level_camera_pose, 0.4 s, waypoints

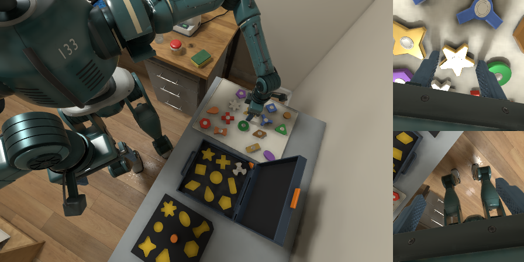R -206 438 77, 0 100 0, -88 0 -47, 110. L 246 706 371, 0 100 0, -32 0 -95, 59. Base. Camera 731, 1 93 37, 100 -1 0
R449609269500600500412500453110 L561677343500600500468500405059 B500500500

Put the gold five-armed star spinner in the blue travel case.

L561677343500600500468500405019
